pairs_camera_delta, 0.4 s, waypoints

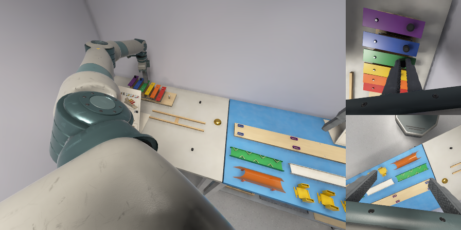R 423 68 300, 0 61 79, -63 -62 47, 128. L -199 -256 1024, 0 61 80, -5 -79 61, 13. Base. Head 51 52. Camera 1549, 0 -61 -79

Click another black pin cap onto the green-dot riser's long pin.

R: position x=+0 y=+0 z=+1 | L: position x=+0 y=+6 z=+8 rotation rx=+0.0 ry=+0.0 rz=+0.1 grip=-13 | base forward=+0 left=+0 turn_left=+0.0 | head pan=-0.2 tilt=+0.0
